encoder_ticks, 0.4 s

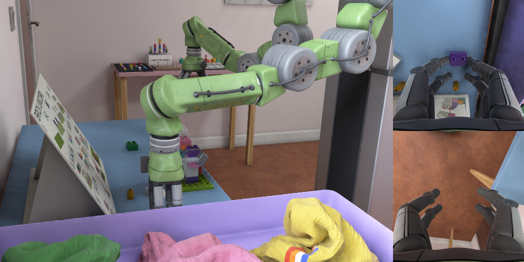R joints 62 -14 56 77 106 164 34, 261 -535 100, 0 0 -100, 99 17 0, 70, tips 18 -43 147, 18 44 147, -18 43 147, -18 -43 146. L joints 8 23 44 21 146 107 41, 615 274 22, 0 0 -100, 11 99 0, 28, tips 19 21 147, 18 -23 147, -18 -20 147, -18 21 147. Torso joints 641. Base. Camera 849 1069 460, -34 -90 -29, -94 35 3
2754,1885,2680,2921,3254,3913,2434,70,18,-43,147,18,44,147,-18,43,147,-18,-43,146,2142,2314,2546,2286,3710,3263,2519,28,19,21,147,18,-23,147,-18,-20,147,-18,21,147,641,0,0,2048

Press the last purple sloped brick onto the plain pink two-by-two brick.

2754,1885,2680,2921,3254,3913,2434,70,18,-43,147,18,43,147,-18,43,147,-18,-43,146,2142,2314,2545,2287,3712,3260,2520,10,19,-8,132,18,19,123,-18,18,125,-18,-18,126,641,0,0,2048
